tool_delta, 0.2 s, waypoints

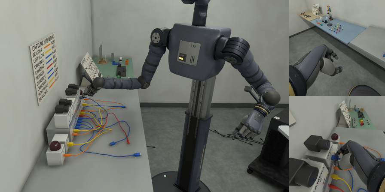R -386 638 1416, -61 79 0, -1 -1 100, 2, tips 13 36 123, 15 65 127, 6 40 64, -10 37 59, -21 38 54. L 423 534 852, -49 85 18, 36 0 93, 17, tips 15 -24 124, 15 -69 126, 6 -43 74, -9 -40 66, -21 -39 60. Base. Camera 776, 2 40 92, 100 -5 0

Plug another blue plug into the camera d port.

R499501500502500498503t499497499i500503499m500500500r500500500l500500501 L499500500500500500501t500500500i500500500m500500500r500500500l500500499
